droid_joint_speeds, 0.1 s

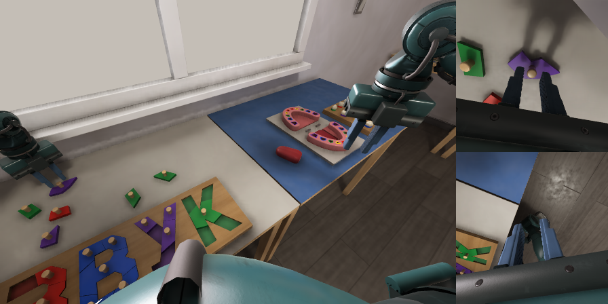R joints 86 79 -62 122 -78 111 77, 341 -346 237, 0 0 -100, -53 -85 0, 24. L joints 82 52 -91 56 -90 82 -128, 548 459 43, -1 0 -100, 74 -67 -1, 24. Torso joints 295. Base. Camera 110 -15 488, 71 -14 -69, -19 -98 0

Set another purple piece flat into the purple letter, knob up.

[0.00, 0.00, 0.00, 0.00, 0.00, 0.00, 0.00, 0.78, -0.15, -0.04, -0.01, -0.07, 0.00, -0.16, -0.03, 0.78, 0.000, 0.000, 0.000, 0.00]
